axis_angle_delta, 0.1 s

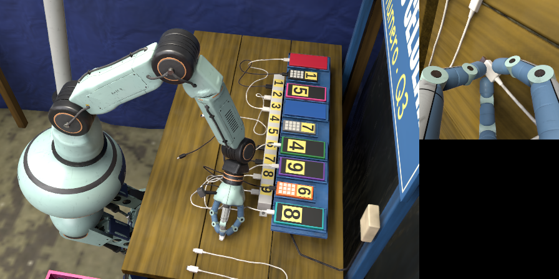R 341 -303 15, -27 -61 -74, 29 68 -67, 12, tips 0 -12 144, 14 5 145, -14 5 145. Base. Camera 223 -912 1232, 8 61 -78, 99 -15 -1

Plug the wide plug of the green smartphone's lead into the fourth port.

position: -0.3 -0.6 0.7; gripper: 0.0; thumb: 0.0 0.3 -0.2; index: -1.1 -0.3 -0.5; middle: 1.1 -0.3 -0.5
base: 0.0 0.0 0.0
